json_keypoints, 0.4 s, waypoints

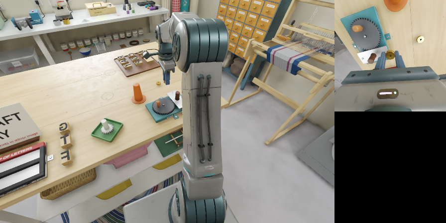R 580 -123 110, -1 0 -100, 100 -7 -1, 26. Base. Head -23 47. Camera -18 119 568, 63 -26 -73, -38 -92 0
{"arm": {"points": [581.8, -123.0, 229.9, 557.6, -121.3, 110.2, 603.1, -124.6, 109.6]}, "base": [0.0, 0.0, 0.000], "head": [-0.394, 0.826]}

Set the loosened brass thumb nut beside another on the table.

{"arm": {"points": [620.1, -106.7, 179.9, 610.8, -101.7, 59.9, 628.3, -111.9, 59.8]}, "base": [0.7, 0.0, 0.000], "head": [-0.393, 0.824]}
